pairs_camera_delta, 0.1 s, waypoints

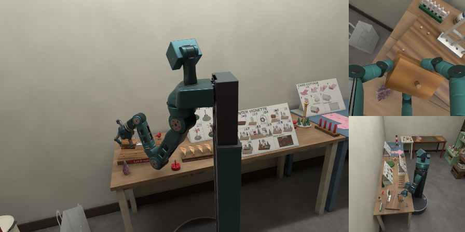R -312 170 1342, -19 64 74, 96 -3 27, 58, tips 0 -35 151, 32 19 151, -34 19 152. Base. Camera 783, -10 -93 -36

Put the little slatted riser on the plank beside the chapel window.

position x=-9 y=-6 z=+51 rotation rx=-3.8 ry=+9.1 rz=-7.1 grip=-15 thumb thumb_x=+0 thumb_y=+3 thumb_z=-1 index index_x=-16 index_y=-3 index_z=-4 middle middle_x=+17 middle_y=-3 middle_z=-4 | base forward=+0 left=+0 turn_left=+0.0
